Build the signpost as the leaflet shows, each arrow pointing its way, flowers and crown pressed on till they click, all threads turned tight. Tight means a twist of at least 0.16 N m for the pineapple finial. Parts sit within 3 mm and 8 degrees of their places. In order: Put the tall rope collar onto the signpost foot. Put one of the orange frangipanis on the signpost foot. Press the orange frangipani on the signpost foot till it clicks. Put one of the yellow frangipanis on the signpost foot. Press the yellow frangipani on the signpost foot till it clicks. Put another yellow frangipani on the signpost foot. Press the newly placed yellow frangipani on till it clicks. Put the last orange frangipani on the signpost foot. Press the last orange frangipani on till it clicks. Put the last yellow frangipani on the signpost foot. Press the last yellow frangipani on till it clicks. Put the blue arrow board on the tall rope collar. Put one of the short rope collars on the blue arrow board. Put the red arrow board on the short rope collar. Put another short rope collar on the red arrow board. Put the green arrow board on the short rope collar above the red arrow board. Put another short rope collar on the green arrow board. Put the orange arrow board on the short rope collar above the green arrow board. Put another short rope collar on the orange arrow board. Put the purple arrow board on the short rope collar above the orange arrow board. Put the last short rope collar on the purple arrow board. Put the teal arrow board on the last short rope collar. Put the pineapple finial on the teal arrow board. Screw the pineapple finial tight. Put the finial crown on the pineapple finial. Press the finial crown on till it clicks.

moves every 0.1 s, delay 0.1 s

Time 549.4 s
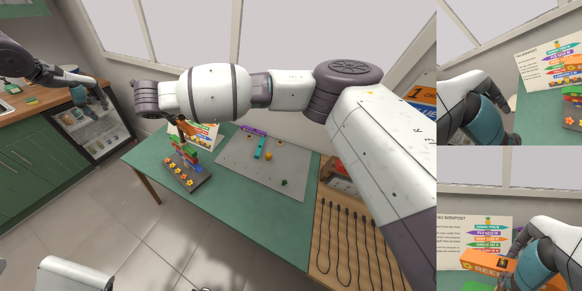C546 R456596380469589534574499568010t524539653i525583654m509556579e565539329 L385576372500600500495500400026t522474653i522410655m509446592e326540247 E512546

R500544499e498524500
R500534500e498518499
R500524500e499512499
R499517499
R499512500499500500500
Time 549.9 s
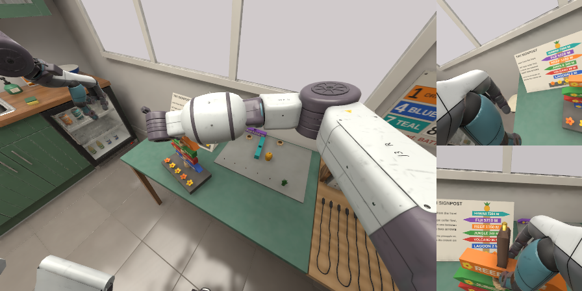C546 R456617380469589535574499568010t524539653i525583654m509556579e564551328 L385576372500600500495500400026t522474653i522410655m509446592e326540247 E512546

R500505500
R500502500
hold
hold
Rt504520494i502479494
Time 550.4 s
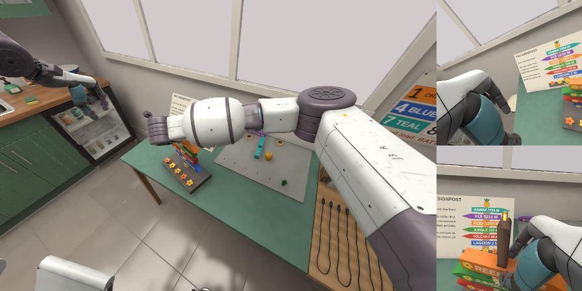C546 R456620380469589534574500568010t524539653i525583655m509556579e563552328 L385576372500600500495500400026t522474653i522410655m509446592e326540247 E512546

R499499500t501507498i500493498
R499498500t500499500i500501500
R500496499
R503491496t500499500
R508485493t500499500i500499500
R515480492t500497500i500502500e516486498
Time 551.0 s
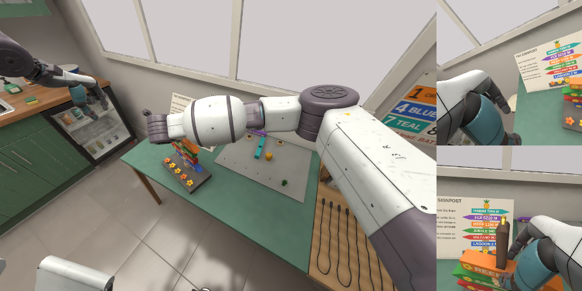C546 R457617379469589534574500568013t523537653i525585655m509556579e565551328 L385576372500600500495500400026t522474653i522410655m509446592e326540247 E512546

R522479495500501500500t500491500i499507500m500499504e521484497
R530487505500503500500t499487500i498510500m500498508e526490496
R537500516499504500500t498487501i497510500m500498509e529498495
R542506526500505500500m500500509e531501493
R545508530500505500500t499495500i499502500e531502491
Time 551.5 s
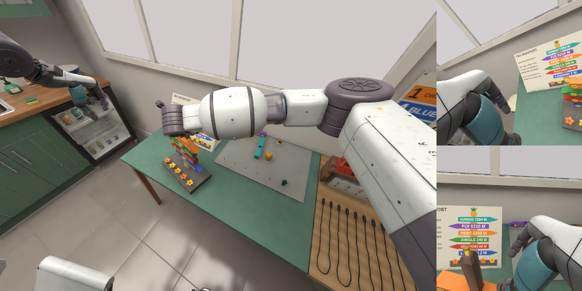C546 R475611383471589536577500564033t522522654i522596655m509554588e580546325 L385576372500600500495500400026t522474653i522410655m509446592e326540247 E512546

R546510529500505500500i499499500m500501504e529503491
R546510528500506500500e527504491
R545511529500506500500e525504491
R544512529501505500500e523504491
R544516529501505500500m500500501e520507491
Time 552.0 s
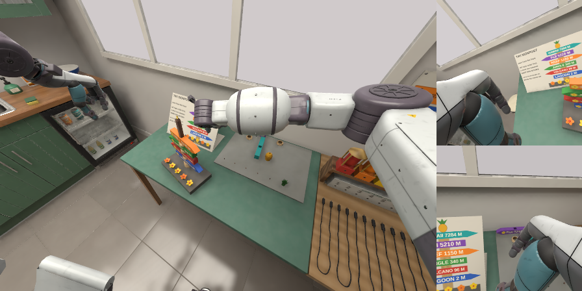C546 R500617400474589538583500556035t522520653i521596655m509555592e594548320 L385576372500600500495500400026t522474653i522410655m509446592e326540247 E512546

R544518528500506500500e517509492
R543521527500506500500e514510493
R542524526501506500500e512512493
R540526526501506500500e509513494
R539529525501506500500e505515495
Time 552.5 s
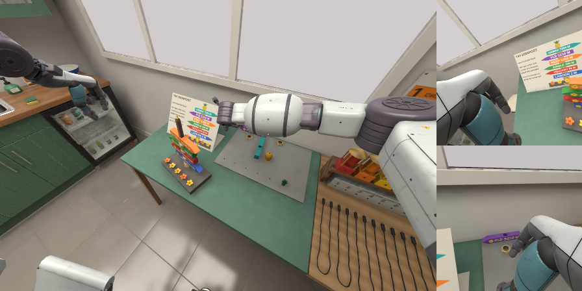C546 R521627414478589541588500547035t522520653i521596655m509555593e601553317 L385576372500600500495500400026t522474653i522410655m509446592e326540247 E512546

R537533524501506500500e503518497
R536533524501506500500e500518498
R534536522501506500500e497520498
R533536522501506500500e494521499
R532539521501506500500e490522500
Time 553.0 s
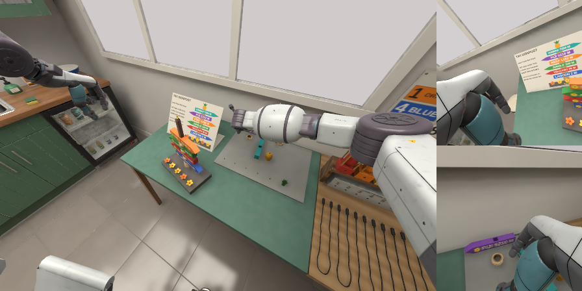C546 R542646427483589543593500537035t521520653i521596655m509555593e602562315 L385576372500600500495500400026t522474653i522410655m509446592e326540247 E512546

R531541520501506500500e488524500
R530537520501506499500e486522501
R528535518501505499500e484522501
R520526514501504500500e486517501
R513515510501503500500
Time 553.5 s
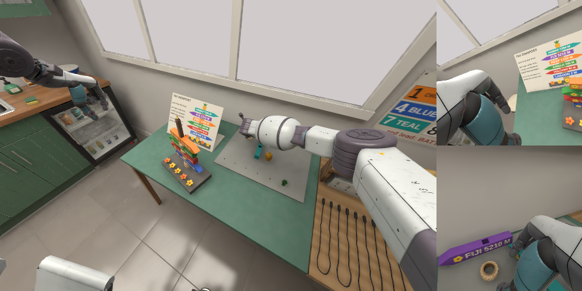C546 R559666437487589545596500527035t521520653i521596655m509555593e595574315 L385576372500600500495500400026t522474653i522410655m509446592e326540247 E512546

R505509503
hold
hold
hold
R497501506
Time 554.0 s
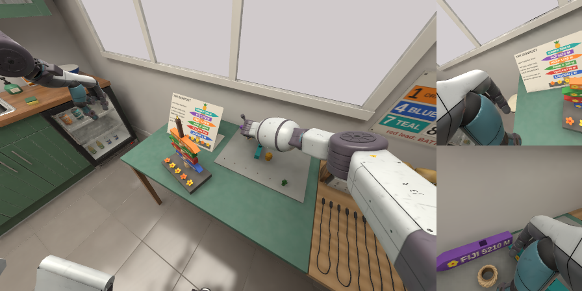C546 R561669439488588545597500525035t521520653i521596655m509555593e593577315 L385576372500600500495500400026t522474653i522410655m509446592e326540247 E512546

R494501512
R491502518
R490505521
R492512518
R495517512
